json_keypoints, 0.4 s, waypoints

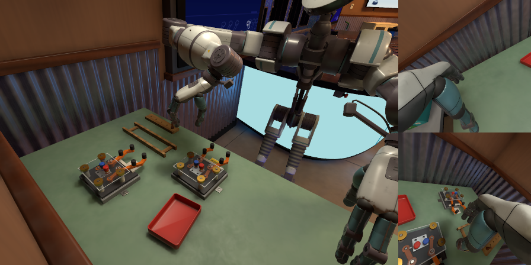R 647 -294 213, 3 -3 -100, 57 -82 4, 56, tips 21 19 153, 34 96 155, 9 96 155. L 811 219 241, 1 -1 -100, -100 0 -1, 119, tips 21 14 152, 30 -130 154, 6 -130 154. Base. Camera 1167 80 600, -70 -43 -56, -55 84 4
{"right": {"points": [644.1, -289.9, 333.3, 625.4, -262.7, 211.8, 669.1, -325.1, 215.0], "thumb": [20.8, 19.5, 153.4], "index": [33.9, 96.1, 154.5], "middle": [8.8, 96.1, 154.8]}, "left": {"points": [810.2, 219.8, 360.9, 741.3, 219.3, 240.5, 880.3, 219.1, 241.3], "thumb": [21.4, 13.5, 151.9], "index": [29.9, -129.6, 153.6], "middle": [5.8, -130.2, 154.5]}, "base": [0.0, 0.0, 0.000]}

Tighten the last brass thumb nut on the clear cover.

{"done": true}
